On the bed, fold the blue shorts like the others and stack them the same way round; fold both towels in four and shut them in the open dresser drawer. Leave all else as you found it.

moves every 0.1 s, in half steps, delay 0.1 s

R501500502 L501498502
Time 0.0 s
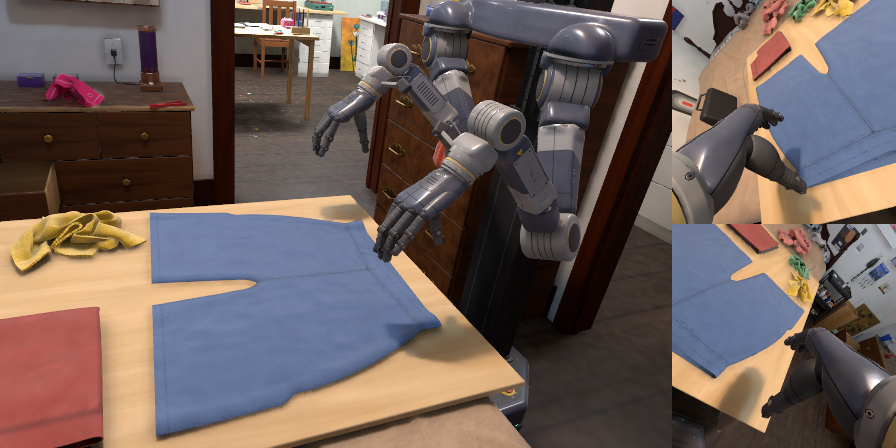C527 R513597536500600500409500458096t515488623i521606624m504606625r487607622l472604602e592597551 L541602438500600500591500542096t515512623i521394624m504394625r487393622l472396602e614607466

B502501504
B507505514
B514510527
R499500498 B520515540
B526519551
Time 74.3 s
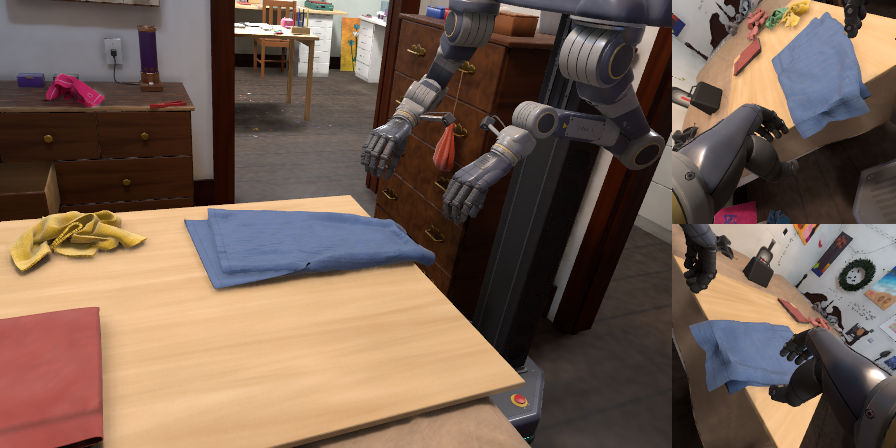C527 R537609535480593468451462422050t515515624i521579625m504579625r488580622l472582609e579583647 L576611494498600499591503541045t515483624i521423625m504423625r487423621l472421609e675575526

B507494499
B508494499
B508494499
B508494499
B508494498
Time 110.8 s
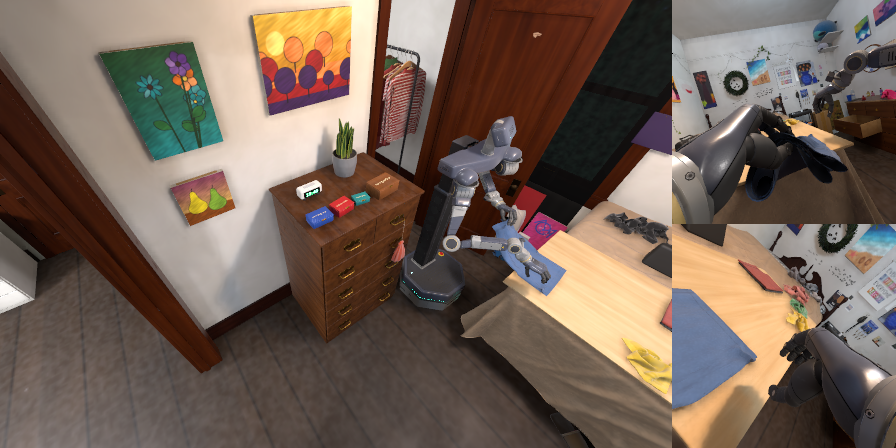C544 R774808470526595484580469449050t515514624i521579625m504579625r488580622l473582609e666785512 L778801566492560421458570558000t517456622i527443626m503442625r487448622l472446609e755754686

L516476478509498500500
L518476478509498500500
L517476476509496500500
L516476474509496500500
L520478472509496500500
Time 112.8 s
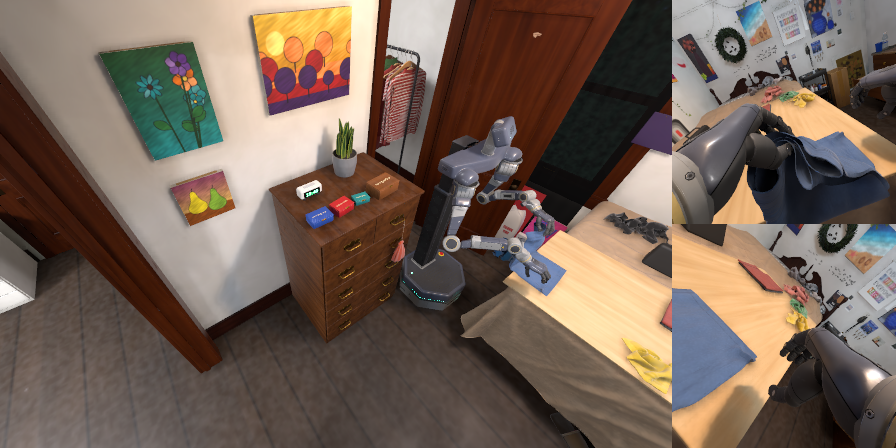C544 R774808470526595484580469449050t515514624i521579625m504579625r488580622l473582609e666785512 L807786527497585448446543572000t517457622i527443626m504442625r487449622l472447609e764803622

L532508457513504512500
L534510456514504511500
L533512454514506511500
L534516456513506512500
L535520458513506512500
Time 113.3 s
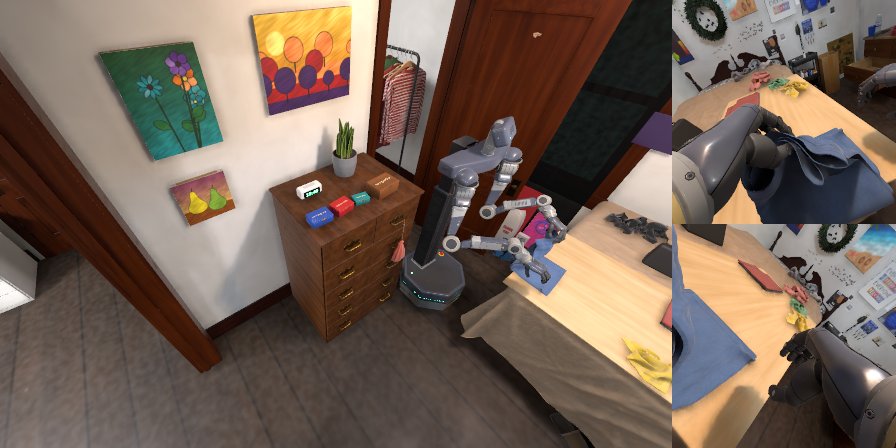C544 R774808470526595484580469449050t515514624i521579625m504579625r488580622l473582609e666785512 L815790514484590460446526580000t517457623i527443626m504442625r487449622l472447609e758796586

L532522461513506513500
L528522463511504512500
L528524466508504512500
L527524469508502512500
L527526473510500511500
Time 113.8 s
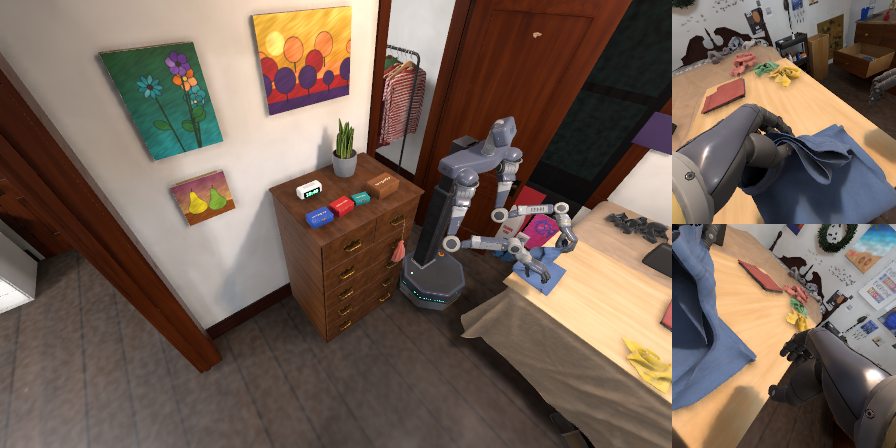C544 R774808470526595484580469449050t515514624i521579625m504579625r488580622l473582609e666785512 L823797504471591471448510585000t517457623i527443626m504442625r487449622l472447609e766787571

L523530475510498511500
L521534476509496509500
L520536477511496508500
L519536479511496508500
L517536480511496508500
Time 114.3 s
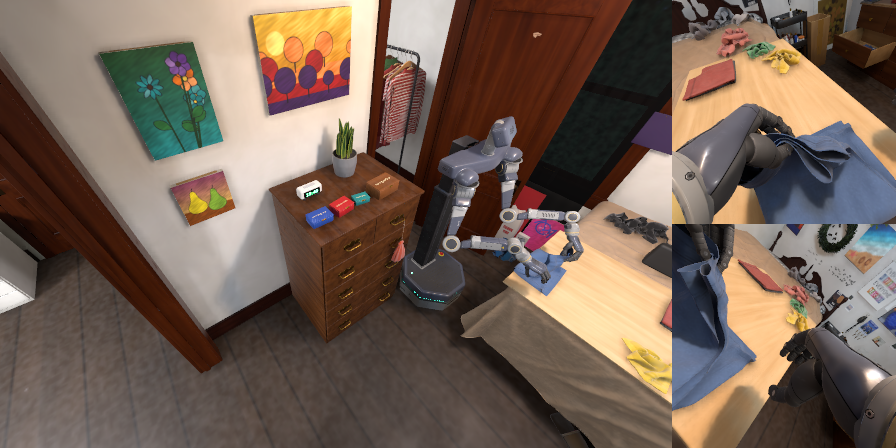C544 R774808470526595484580469449050t515514624i521579625m504579625r488580622l473582609e666785512 L829806497462590480446496584000t516457623i527444625m504443625r487449622l472447609e773782566

L515538481510496506500
L514536484510496506500
L513534487510496506500
L510532488509496504500
L509532491506498504500
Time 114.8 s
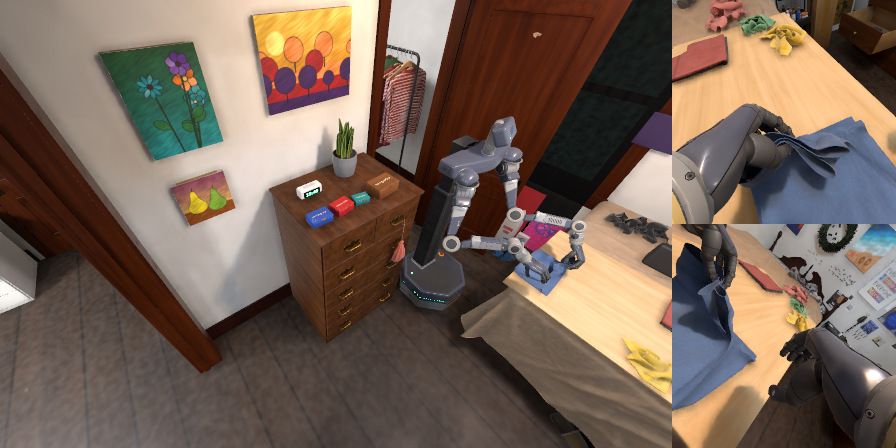C544 R774808470526595484580469449050t515514624i521579625m504579625r488580622l473582609e666785512 L833817492457589488444484581000t516457623i527444625m504442625r487449622l472447609e779778563

L507530492504500503500
L506530495
L504530496501500502500
L504528496
L503518496503500501500
